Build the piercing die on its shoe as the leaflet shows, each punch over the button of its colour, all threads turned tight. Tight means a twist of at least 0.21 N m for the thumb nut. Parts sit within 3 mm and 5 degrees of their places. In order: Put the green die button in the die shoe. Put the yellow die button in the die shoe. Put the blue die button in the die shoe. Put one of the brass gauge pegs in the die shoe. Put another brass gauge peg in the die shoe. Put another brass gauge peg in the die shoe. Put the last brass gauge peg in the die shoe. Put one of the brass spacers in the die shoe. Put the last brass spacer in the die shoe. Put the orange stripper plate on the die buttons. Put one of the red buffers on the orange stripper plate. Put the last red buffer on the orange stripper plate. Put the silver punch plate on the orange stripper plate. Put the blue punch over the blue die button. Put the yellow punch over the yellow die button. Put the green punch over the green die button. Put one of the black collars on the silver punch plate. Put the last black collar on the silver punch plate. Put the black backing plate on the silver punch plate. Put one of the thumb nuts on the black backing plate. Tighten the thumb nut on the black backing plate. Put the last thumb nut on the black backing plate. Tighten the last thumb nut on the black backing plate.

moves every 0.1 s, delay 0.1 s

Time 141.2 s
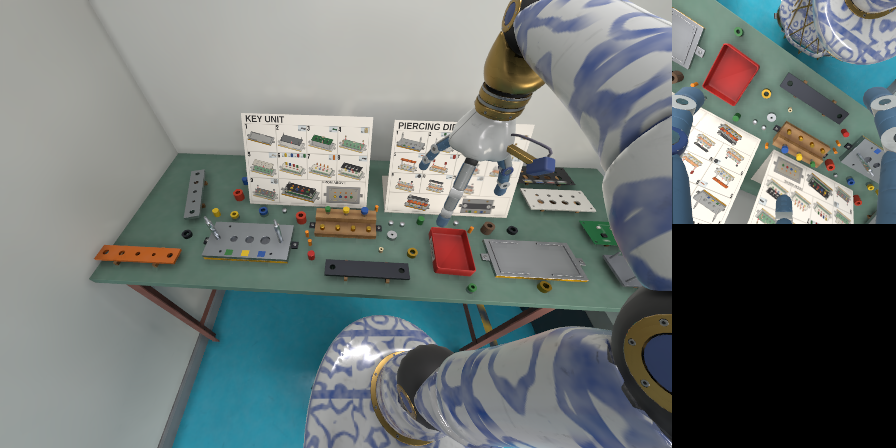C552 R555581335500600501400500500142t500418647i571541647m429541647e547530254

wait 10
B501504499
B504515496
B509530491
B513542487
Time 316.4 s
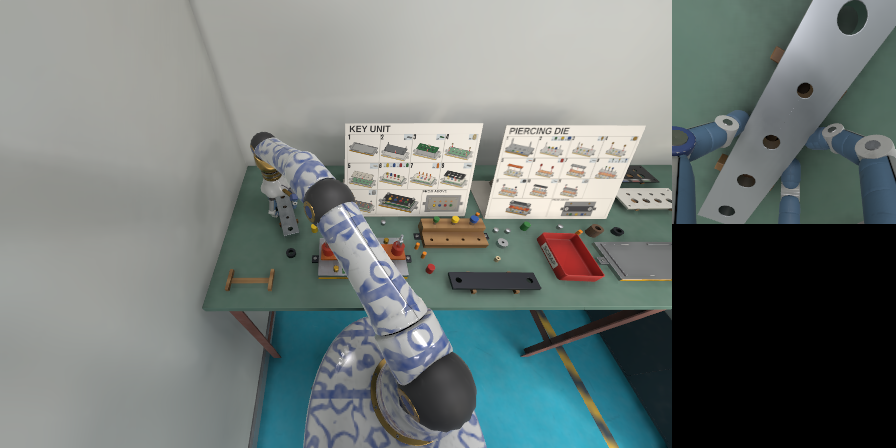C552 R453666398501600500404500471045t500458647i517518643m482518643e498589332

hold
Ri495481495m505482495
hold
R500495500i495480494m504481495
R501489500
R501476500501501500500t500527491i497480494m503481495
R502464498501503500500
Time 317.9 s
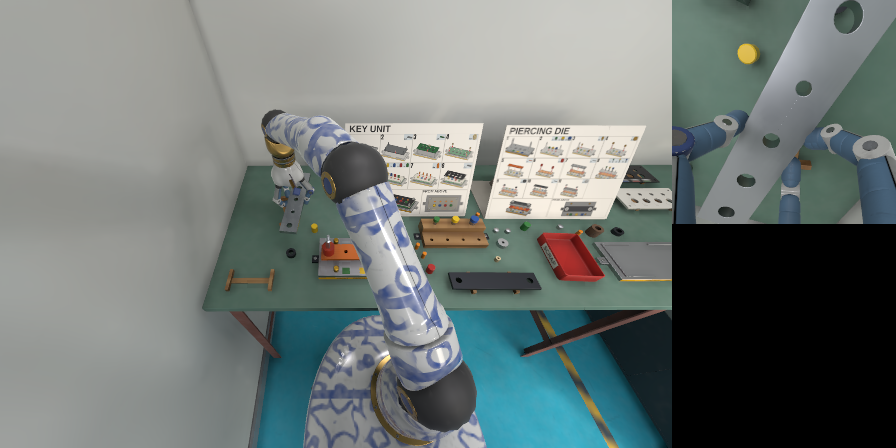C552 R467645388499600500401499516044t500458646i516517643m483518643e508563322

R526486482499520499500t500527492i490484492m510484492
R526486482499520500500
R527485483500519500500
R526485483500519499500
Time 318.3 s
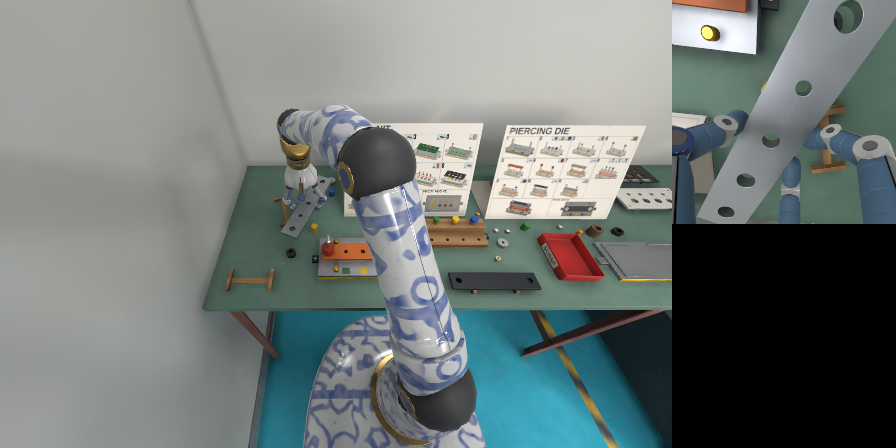C552 R478641381499600500410499543044t500457646i516517643m484517643e513552314

R525485482499519499500
R525485482499519499500i491483492m509484493
R526485482499520499500
R526486482499520499500
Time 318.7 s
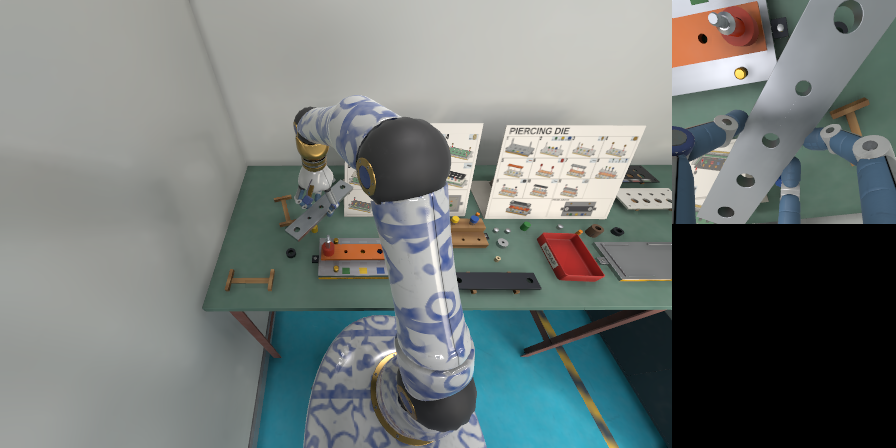C552 R489636374499600500425499567044t500457647i516517643m484517643e519544305

R526487483499519500500
R527487483500519500500m508483493
R527488482500520499500
R526489481499520499500
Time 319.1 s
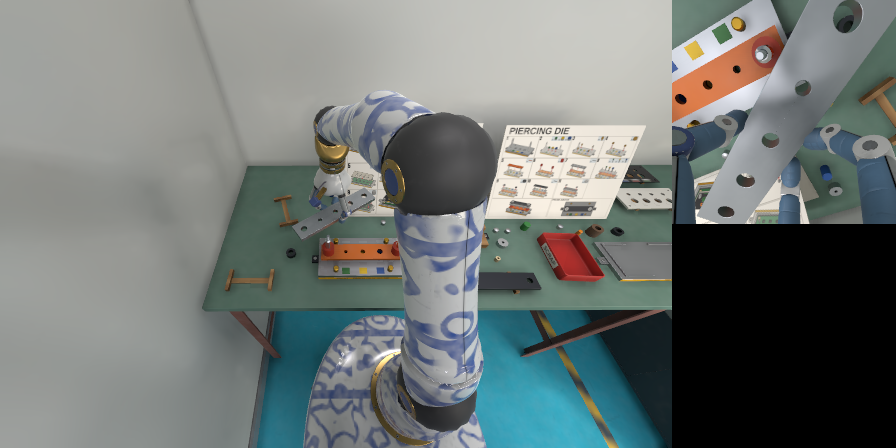C552 R500632367499600501447499585044t500457647i516517643m483517643e524538296

R526491482499519499500
R527491482499519500500
R527492482499520500500
R526494482499519499500i492483493m508483493
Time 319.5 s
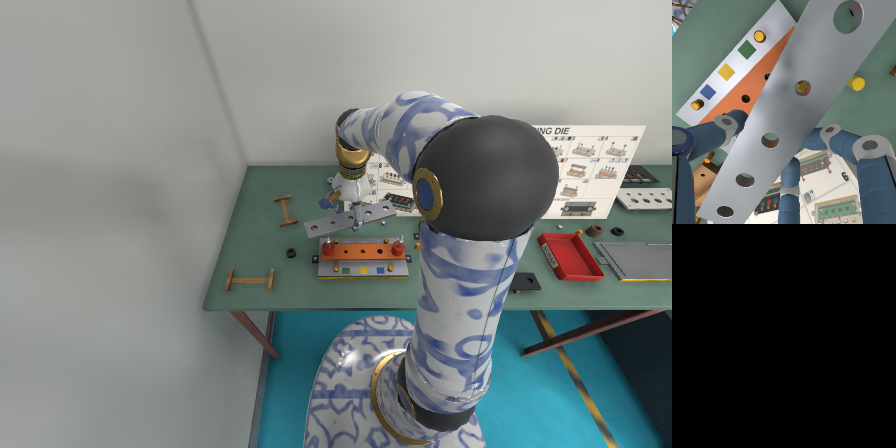C552 R511629359499600501473499596044t500457647i516517643m483517643e528534288

R523499484499517499500
R518503487499514500500i490486493m511487493
R511505492499510500500
R505505496499507499500
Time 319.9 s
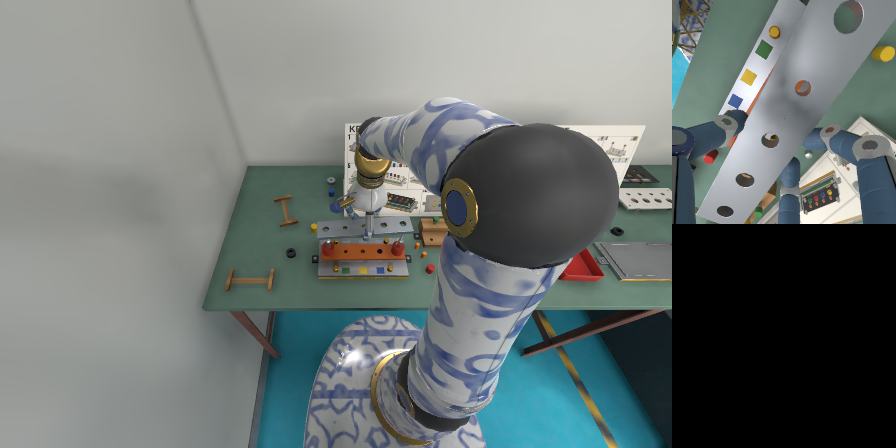C552 R519631354499600500496500600044t500457647i516517643m484517643e532532282

R502503499
R501499500500501500500
R500497500
hold
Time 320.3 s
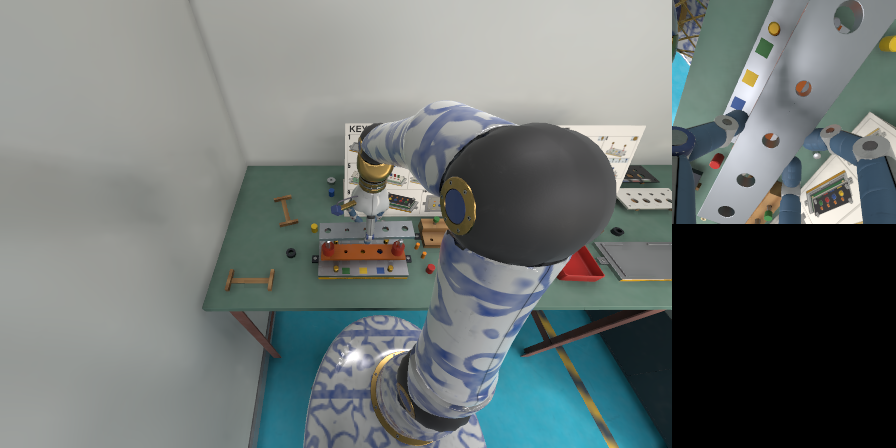C552 R520633353500600500501500600044t500458647i515517643m484518643e532532282

Rm509485493
hold
hold
R500497499
R500497499499500500500
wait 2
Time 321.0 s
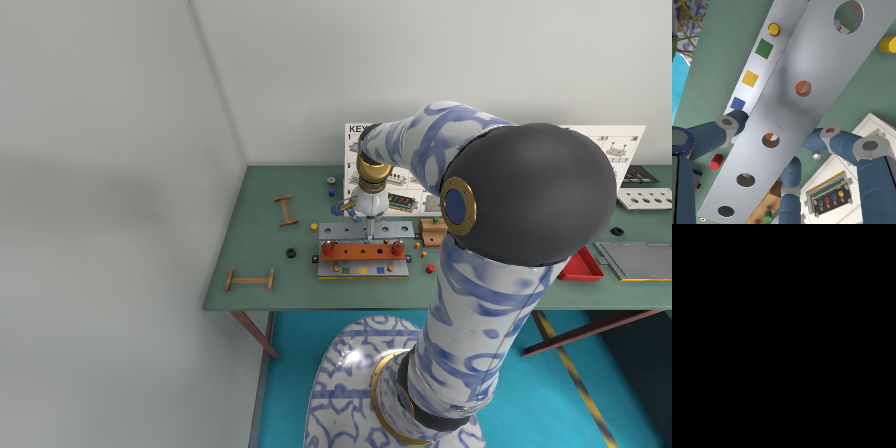C552 R520633353500600500501500600044t500458647i515517643m484517643e532532282

R501503500499500502500
R501510500498500504500
R501513500
R500511500
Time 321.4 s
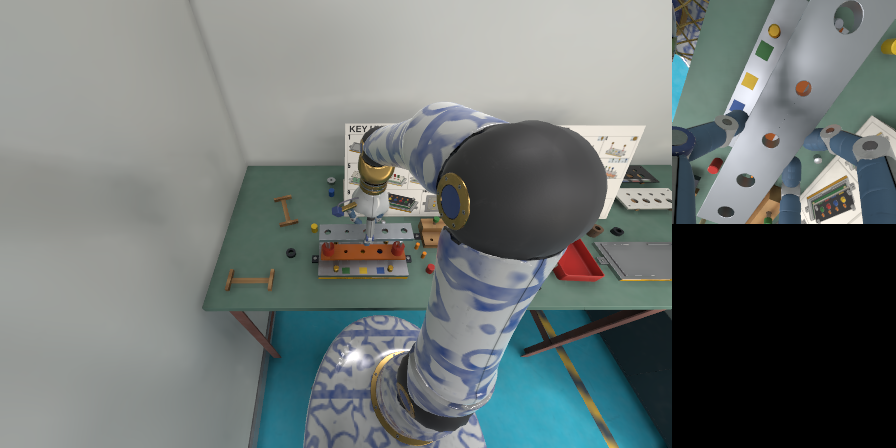C552 R520636353497600499501501600044t500458647i515517643m484517643e532532284

R500509499
R500507499
R501505499
R500505500
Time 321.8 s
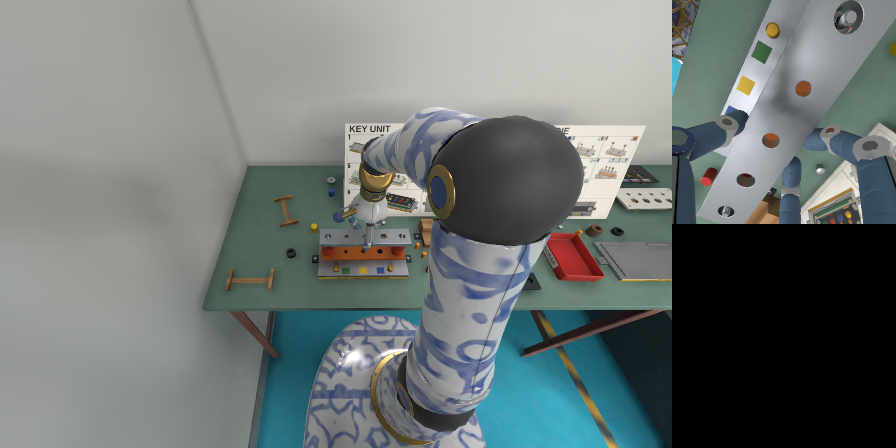C552 R520641353496600498501502600044t500458647i515517643m484518643e531533287

R500511500
R500516499i490485492m508484493
R501514499
R501508500
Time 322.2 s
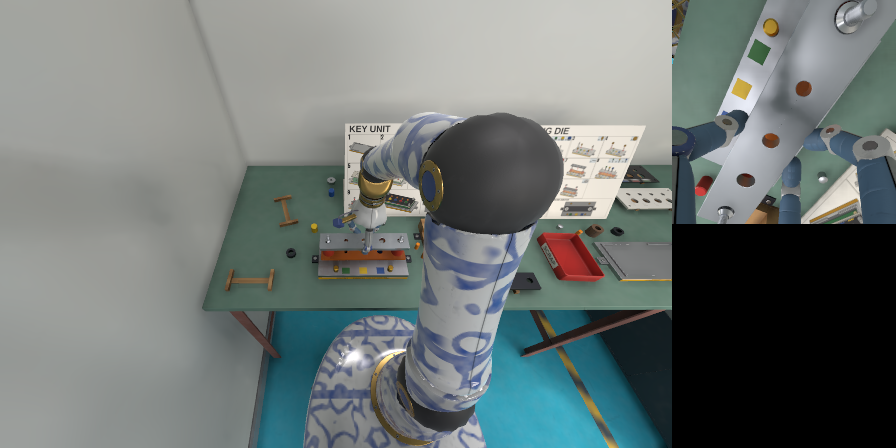C552 R520647353496600498501502600044t500458647i515517643m484517643e530534290

hold
R500498499
hold
hold
R500500500t500521494i493488495m508491495
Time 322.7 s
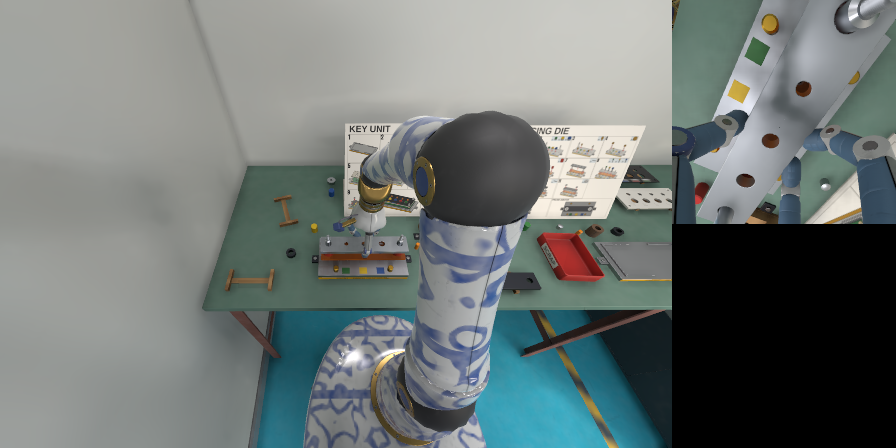C552 R520650353497600498501502600043t500457647i515517642m484517642e530535292

Rt500507499i498496499m502496499
R500500499t500499500i501500500m499500500
Rt500499500i501500500m498500500
Rt500499500i502500500m498500500
Rt500498500i502500500m497500500
Rt500495500i509502502m491502502
Rt500491500i522509503m478508503
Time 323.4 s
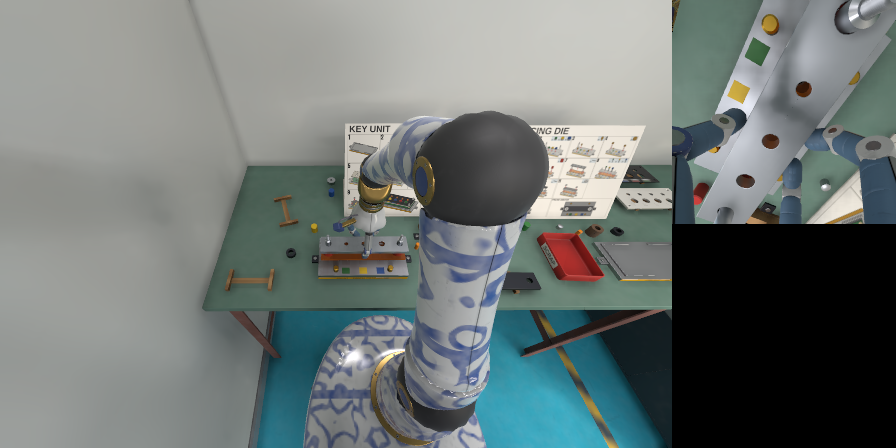C552 R520650353496600498501502600049t500455647i517519642m483519642e529535292

Rt500494500i526510503m474510503
Rt500499500i518503502m482504502
R500498501t500503500i507499501m494499501
R500491501t500504500
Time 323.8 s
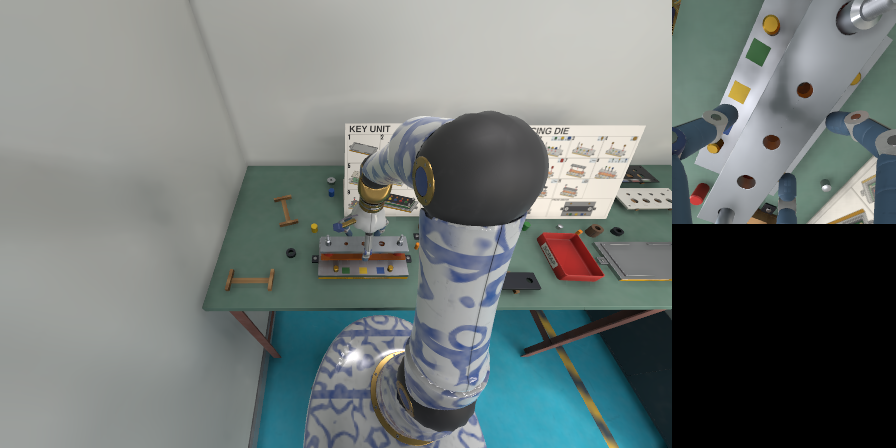C552 R520650353496600498501502600085t500447647i541527646m458527646e529535292

R501483500t500502500i498498500m502498500
R506473501t500506500i493495500m506496500
R513466504t500511500i490493500m510493500
R529469508500499500500t500512500i490494500m510494500
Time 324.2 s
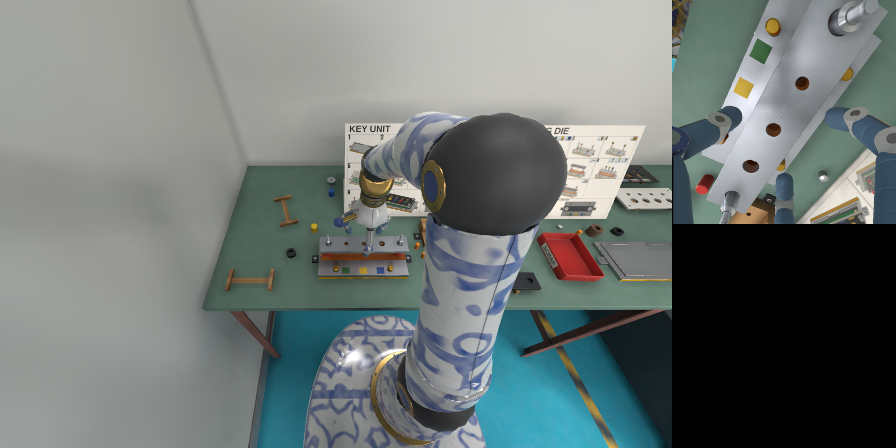C552 R521643353496600498501502600078t500452647i540524647m460524646e531534288

R544477512500499499500t500512500i490494500m510494500
R553485515t500503499i497498499m503498499
R554491515t500510497i487493496m512493496
R554497515t500505500i496498500m503498500e505505517
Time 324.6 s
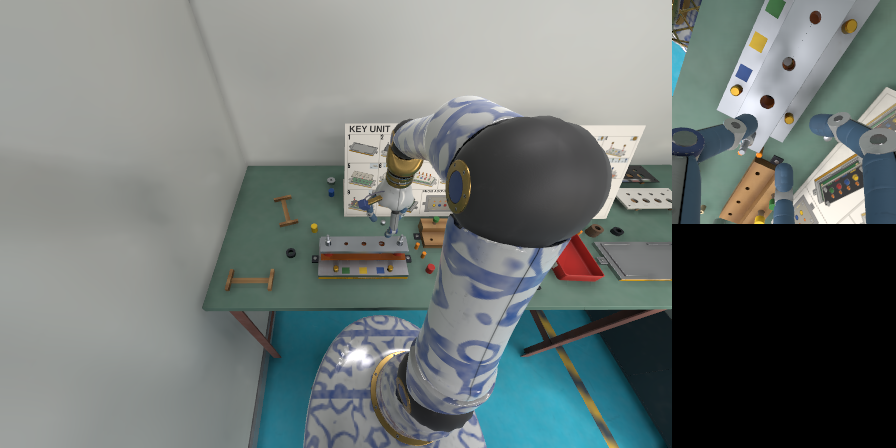C552 R537633358497600499500501600052t500465647i529517647m471517646e535533287

R555503515501500499500t500503501m502499501
R555507515501499499500t500502500i497498500m503498500
R555509515t500512496i485491494m515491494
R555510515t500502500i498499500m501499500
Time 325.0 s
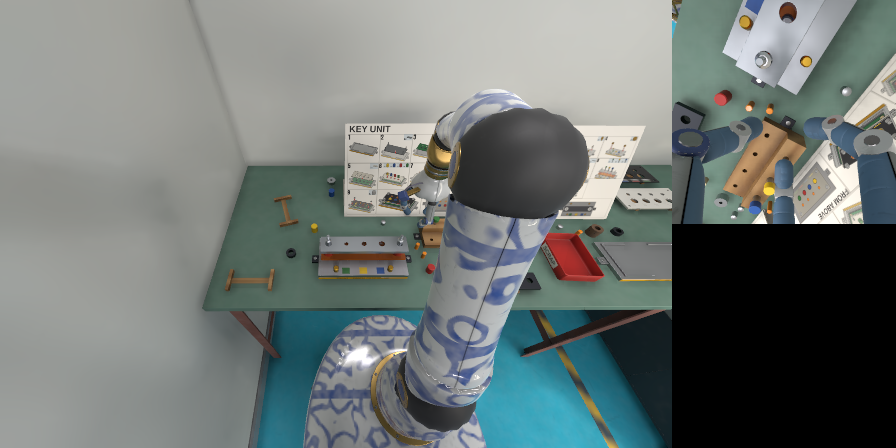C552 R560633364497600499499501600041t500471646i524514646m475514646e539536295

R554510515501500498500t500497501i506503502m495503502
R555510515t500494502
R554510515t500497501m496503502
R553511515500499499500
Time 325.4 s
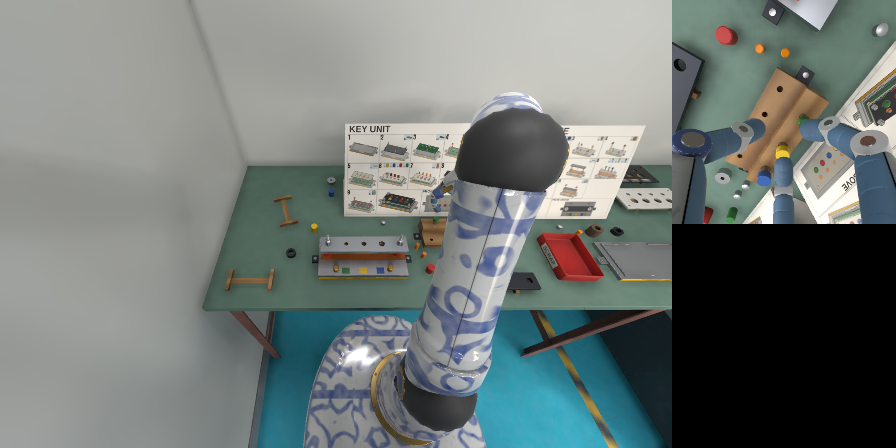C552 R583638370498600499499501600038t500472646i523513646m477513646e546542307

R552513515501499499500
R545515513
R536517510501500499500
R521517507
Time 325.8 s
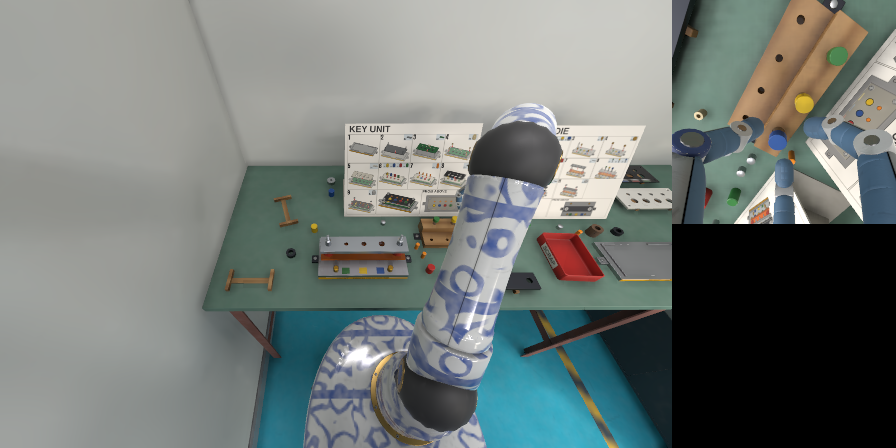C552 R604643376498600499498501600042t500471647i525514646m475515647e557552317

R510515503
R503509501
hold
hold
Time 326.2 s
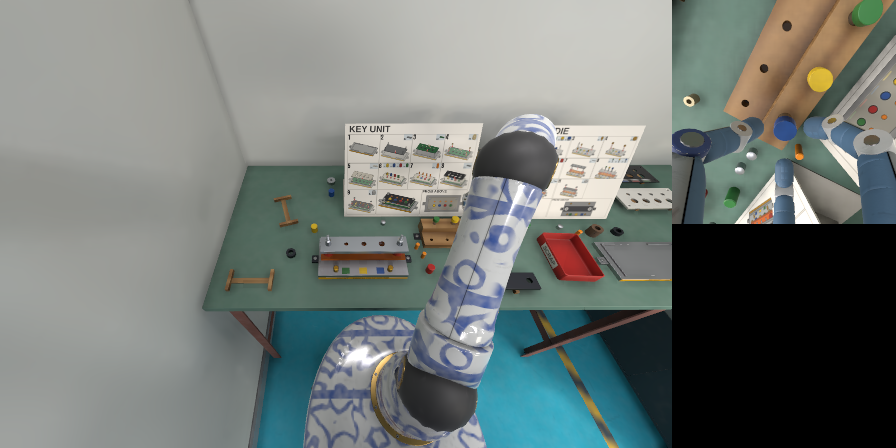C552 R610649378499600500498500600042t500471647i525514646m475515647e562557320

hold
R500504501
R500508501t500503500i498499500m503498500
R500510501t500502500m502498499
R500509500t500505498i493497498m507496497
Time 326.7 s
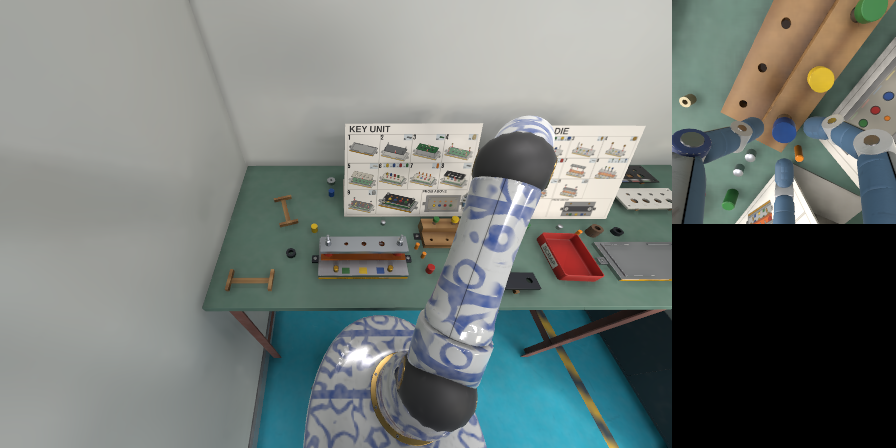C552 R610651378499600500498500600041t500472647i525514646m476514647e562558321

R500507500t500502500i497499500m502499500
R500505500t500503499i497498499m504498499
Rt500499501i501500501m499501501
Rt500501500i498498500m502499500
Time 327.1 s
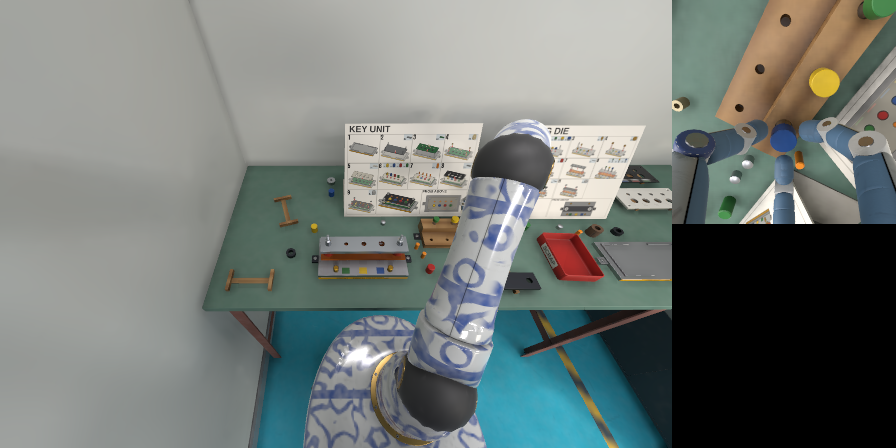C552 R610654378499600500498500600031t500476646i520512646m480512646e562559321

Rt500505499i493496498m506496498
R500500500t500503501i497499501m502498501
Rt500503501i498499501m502499501
Rt500503501i498499502m501499502
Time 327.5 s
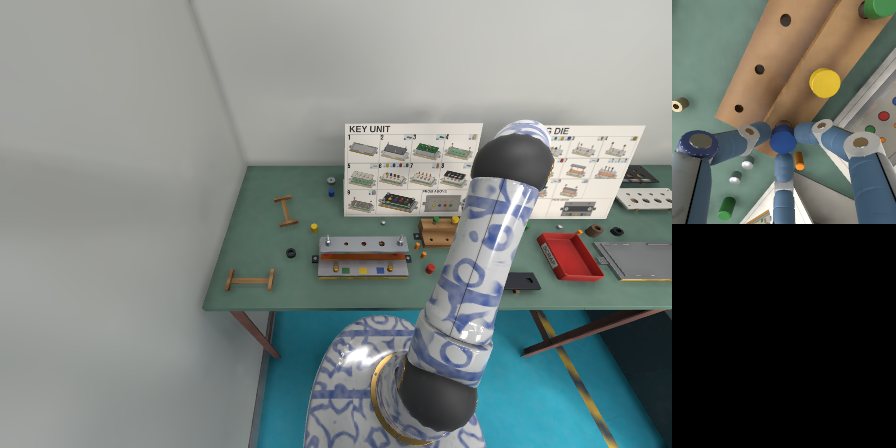C552 R610654378499600500498500600023t500479646i516509645m484509645e562559322

Rt500505500i496498500m503498500
Rt500501500i498499500m504498500
Rt500502499i498498499m502499499
Rt500506497i493495496m507496496
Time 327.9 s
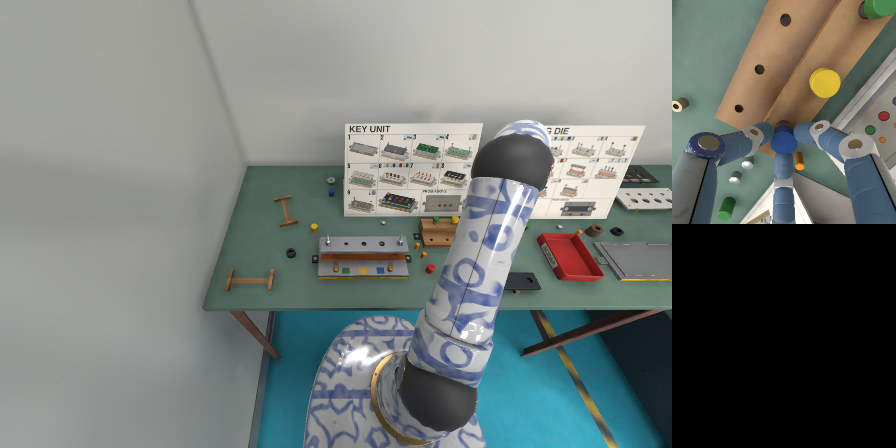C552 R610654378499600500498500600021t500481647i516510647m484509647e562559322

Rt500510495i487492493m511494493
Rt500512495i485491492m514492493
Rm513493493
hold
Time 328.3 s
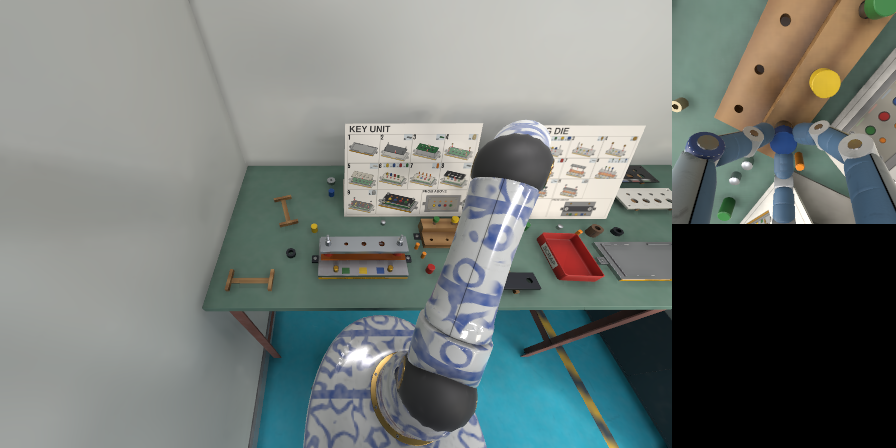C552 R610654378499600500498500600019t500482646i515509647m486508646e562559322

hold
R500495500
R500490499
R500484499
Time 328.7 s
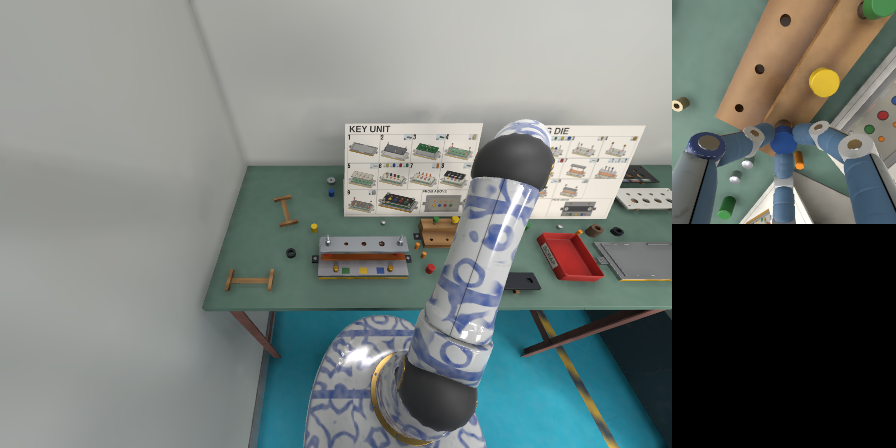C552 R610653378499600500498500600018t500482646i515509647m486508646e562559321

R500477500
R500469501
R498462499
R487460495
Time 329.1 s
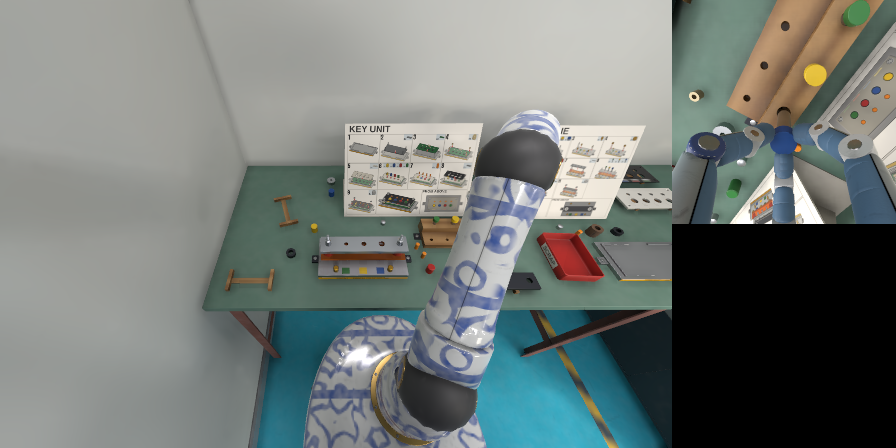C552 R610643378499600500498500600018t500482646i515509647m486508646e561556319

R473461490
R459471486
R452481482
R447487481
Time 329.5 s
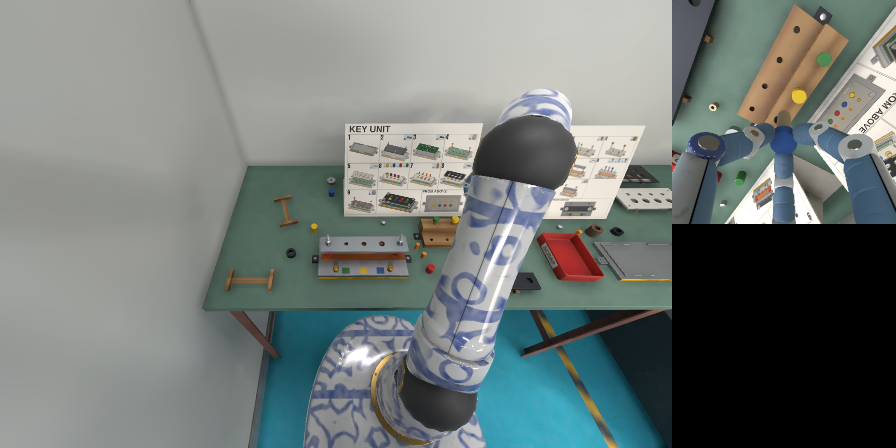C552 R598629374500600500498500600018t500482646i515509647m486508646e554547311

R446489480
R446491480499500500500
R446491480
R446490481
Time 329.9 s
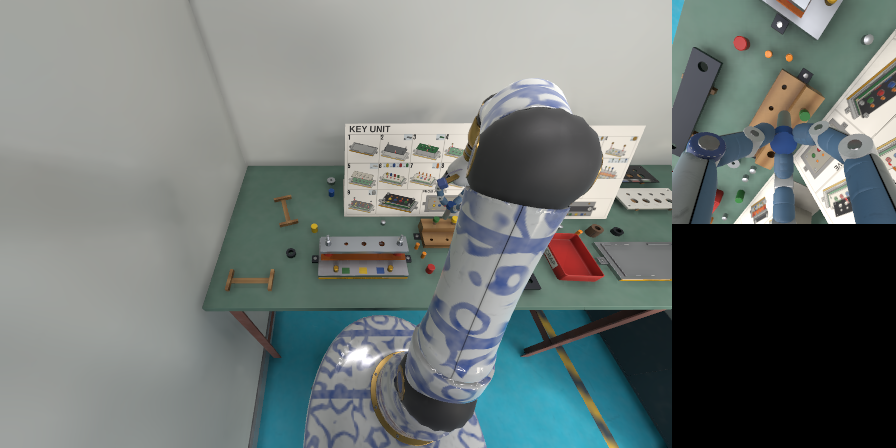C552 R576625365500600500498500600018t500482646i515509647m486508646e544537297

R446490481
R446491481t500511495i487490493m512493494
R446493481
R446497480500500500500
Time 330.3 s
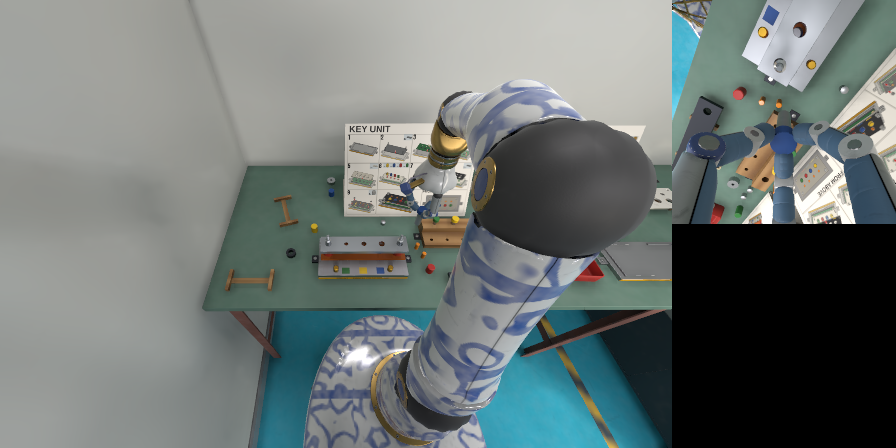C552 R553621358500600500498500600018t500482646i515509647m486508646e539532283

R448503481
R461514486
R474523492
R488524496
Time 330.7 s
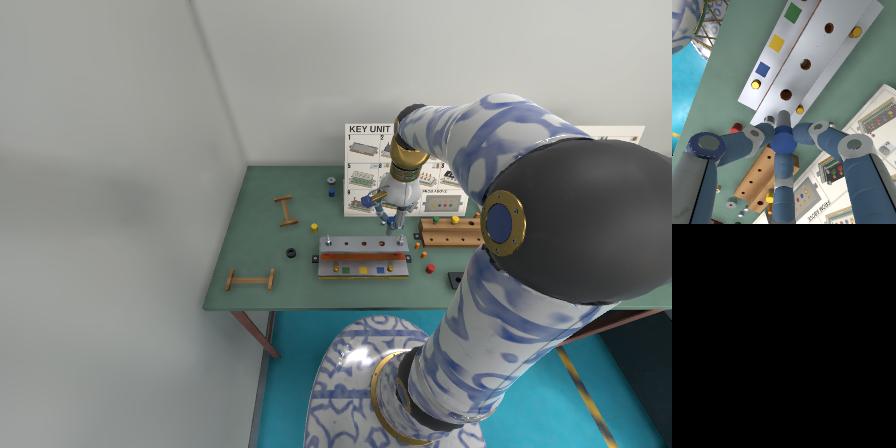C552 R534624351501600500498500600018t500482646i515509647m486508646e537530275

R496519499
R500510500
hold
hold
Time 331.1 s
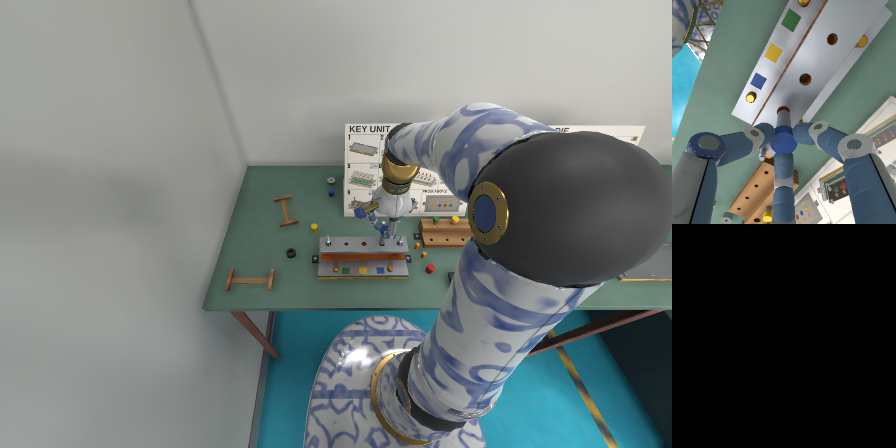C552 R532631350500600500498500600018t500482646i515509647m486508646e536531278

hold
R501500500500500501500
R501502499500500503500
R501503499500500503500
R501504499
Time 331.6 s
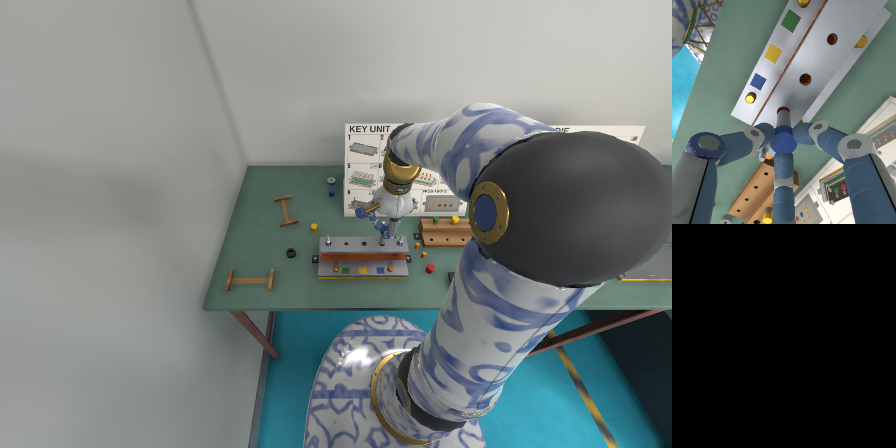C552 R533632350498600500498500600018t500482646i515509647m486508646e536531278

R500505500
R500506500
R500505500
R500505500
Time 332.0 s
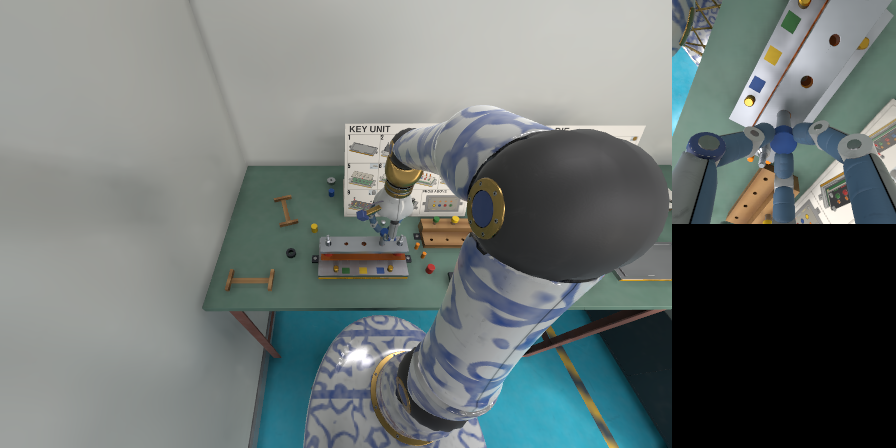C552 R533634350497600500498500600018t500482646i515509647m486508646e536531279

R500505500
R500506500
R500506500
R500505500
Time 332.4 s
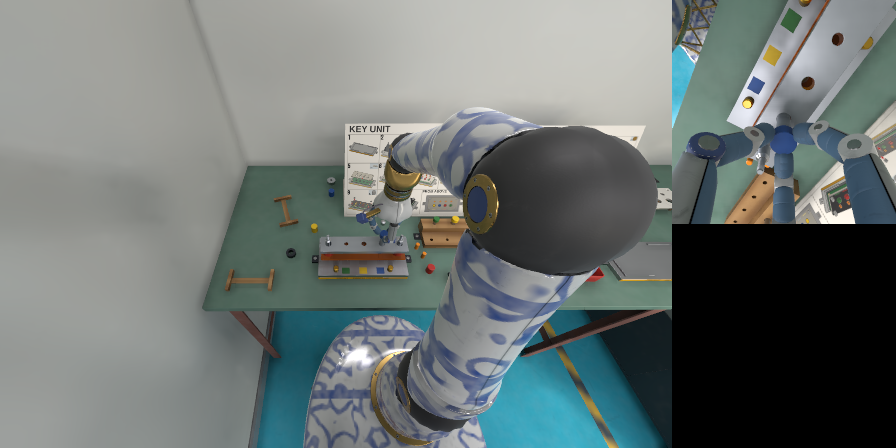C552 R533636350497600500498500600018t500482646i515509647m486508646e536531280

R500505500
R500505500
R500505500
R500505500
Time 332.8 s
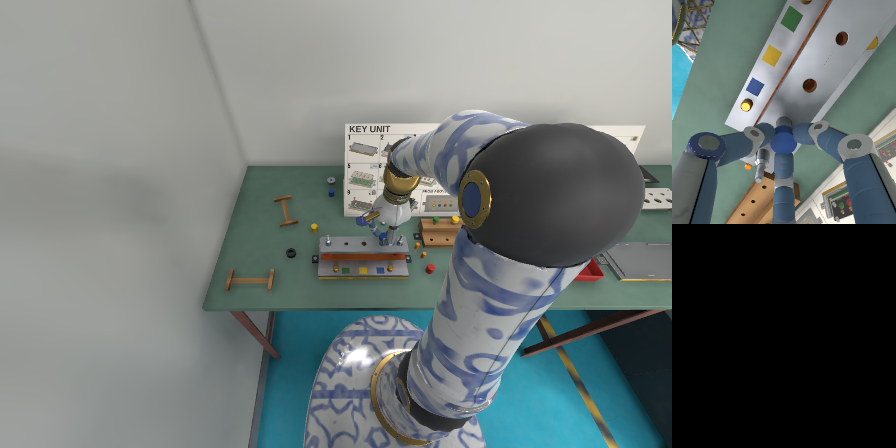C552 R533639350497600500498500600018t500482646i515509647m486508646e535532282

R500506499
R500506499
R500505500
R501505500i486490492
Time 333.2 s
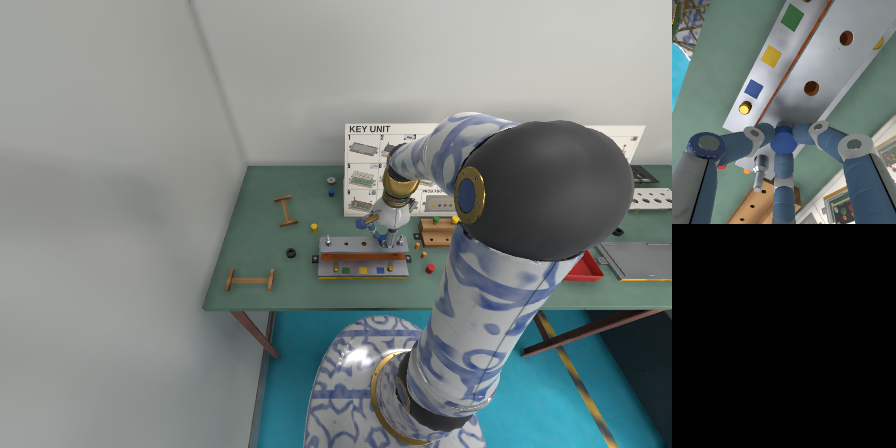C552 R533641350497600500498500600018t500482646i515509647m486508646e535532283

R501505500
R500505500
R500506500
R500506500
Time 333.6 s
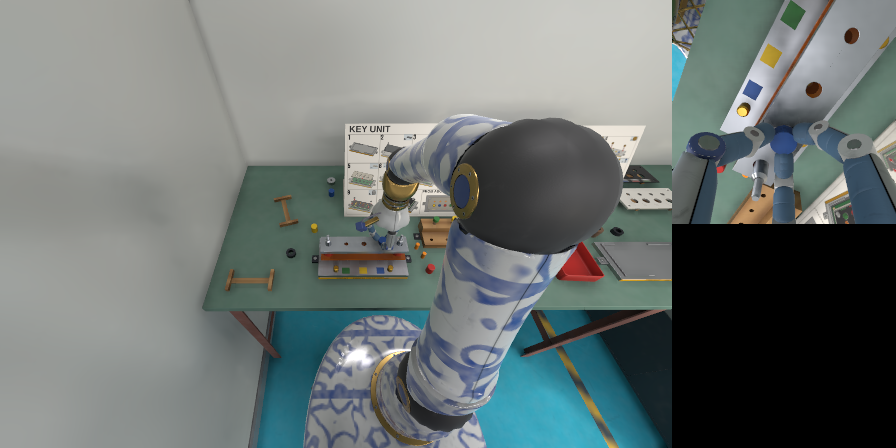C552 R533644350497600500498500600018t500482646i515509647m486508646e535532285

hold
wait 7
Rt500507497i491493495m507495497
Rt500502499i498498499m502499499
Rt500499500i501500500m499500500
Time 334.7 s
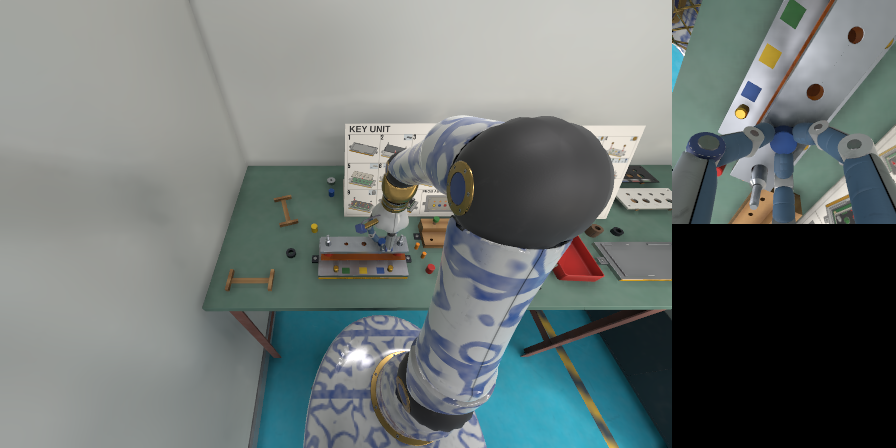C552 R533645350497600500498500600020t500481647i516509647m485508646e535533286

Rt500499500i501501500m499501500
Rt500498500i502501500m498501500
Rt500498500i502501500m498501500
Rt500493500i507504500m493504500
Rt500493500i508504500m492505500
Rt500494500i505503500m493504501
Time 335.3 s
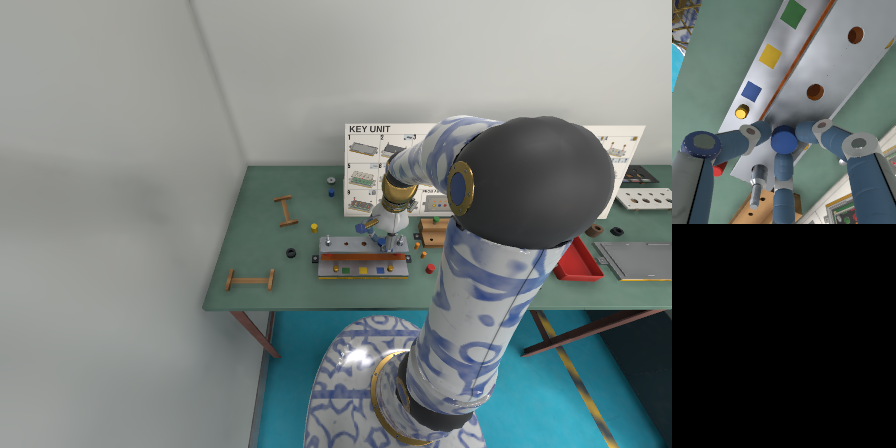C552 R533645350497600500498500600027t500477647i519511647m482510646e535533286

Rt500499500m495503501
R500498500m496503501
R500490500
R501480501m499501500
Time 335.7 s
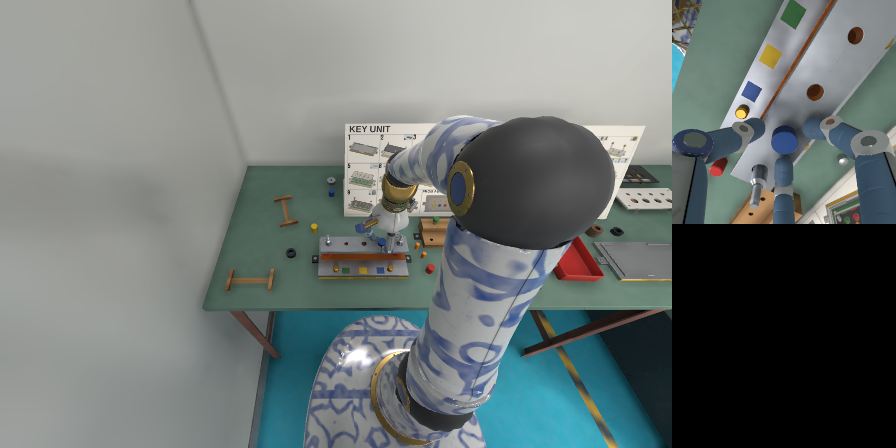C552 R533645350497600500498500600039t500473647i524514647m476514647e535533285

R503469502t500499500m501499500
R511466505
R528477513
R544491520m501499500
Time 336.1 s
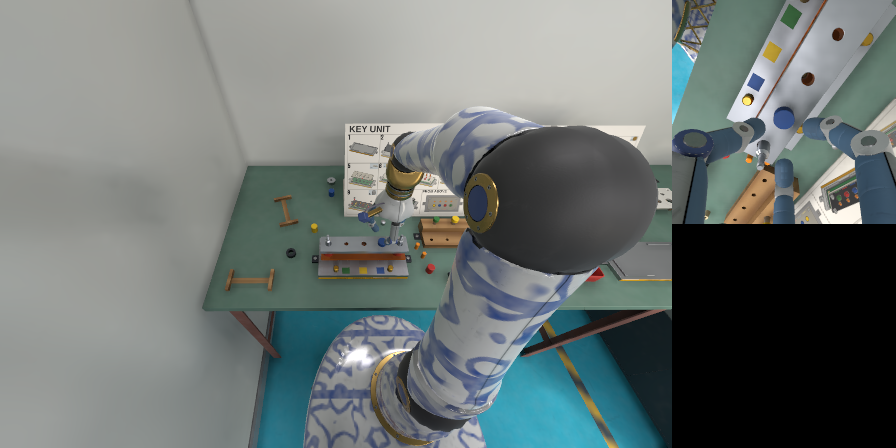C552 R535634351497600500498500600040t500472647i524514647m475514647e536531280

R552502524500500499500
R553507523
R552511523
R551512523
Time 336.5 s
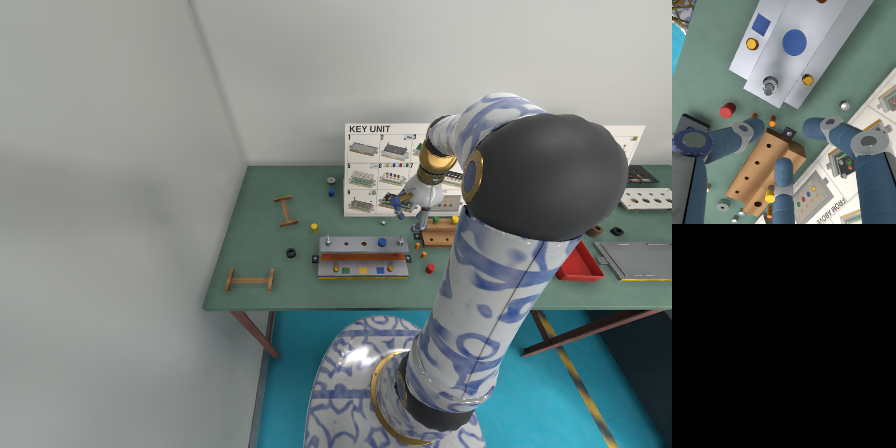C552 R554633360497600500498500600039t500472647i524514647m476514647e539534289

R552513523
R551513523500500498500
R551514524
R548516522
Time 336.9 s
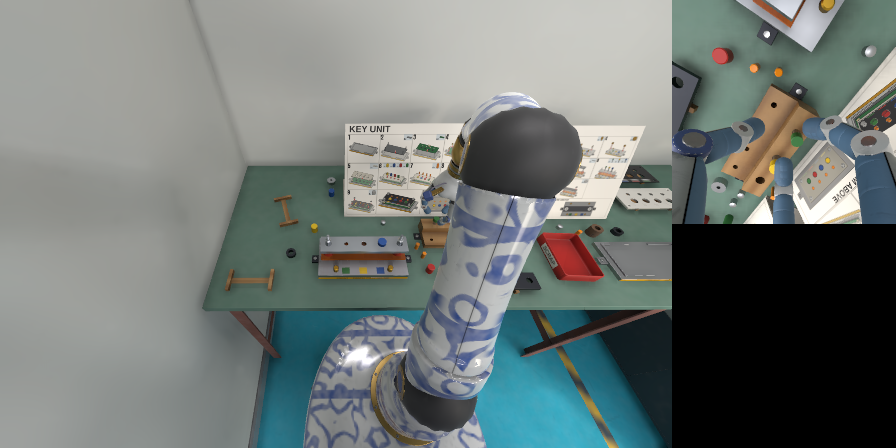C552 R576638369498600500498500600039t500472647i524514647m476514647e545540303

R542518518
R531519514501500499500
R517518508
R507515504
